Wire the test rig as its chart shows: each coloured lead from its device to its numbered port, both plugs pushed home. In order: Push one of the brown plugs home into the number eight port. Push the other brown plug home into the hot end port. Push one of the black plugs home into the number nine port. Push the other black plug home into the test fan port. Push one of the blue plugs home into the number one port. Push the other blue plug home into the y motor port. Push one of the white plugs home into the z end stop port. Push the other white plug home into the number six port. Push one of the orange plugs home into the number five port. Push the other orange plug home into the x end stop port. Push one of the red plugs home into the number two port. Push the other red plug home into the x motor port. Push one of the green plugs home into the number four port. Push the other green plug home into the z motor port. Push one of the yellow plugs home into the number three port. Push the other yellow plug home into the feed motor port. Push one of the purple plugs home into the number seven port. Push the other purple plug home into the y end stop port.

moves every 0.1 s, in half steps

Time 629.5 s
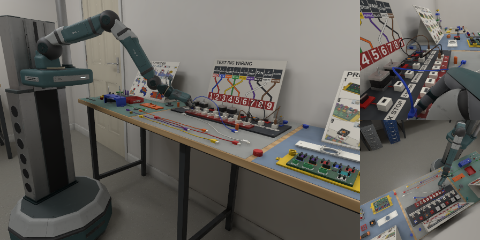C515 R519559543554569548570494429001t516537624i515561627m507545563e415456539

R500500503t500516494i503480493
Rt500503499i501496499
R500500503t500498500i500502500
Rt500497500i499504500
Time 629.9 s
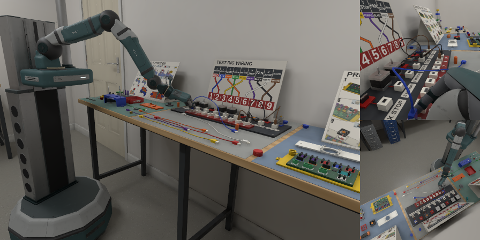C515 R519559543554569548570494429004t516535624i515563627m507545563e415456539

Rt500492500i499508499m500500502
R499496501t500491500i500506498
R488478490500502500500t500495500i500502498m500499507
R477456481i501498499m500499504
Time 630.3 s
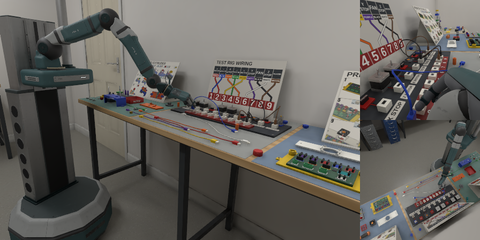C515 R518557542554569548570494429014t515527624i515569625m507544566e415454539

R471436475500504500500i500498500m500500504
R474426478500504500500i500498500
R479430484m499500502
R486446491500502500500i500499500m499500502
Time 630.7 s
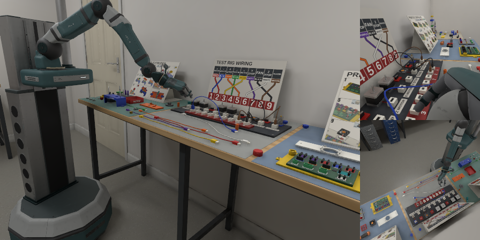C515 R512542537556569546568494427013t515527624i515567625m506544570e408442538

R493470495m500500502
Rm500500502
Rm500500502
Rm500500502
Rm500500502
hold
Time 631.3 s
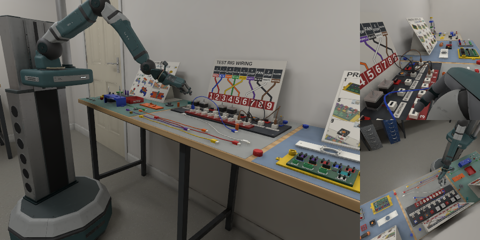C515 R512540537556569546568494426013t515527624i515566625m506543573e406439537

R500498492496498501500t500502500i501497499
R497496476486496502500t500499500i500500501
R495492459476492503500t500503499i500496499
R492490447470490503500t500508498i501491498m500500497
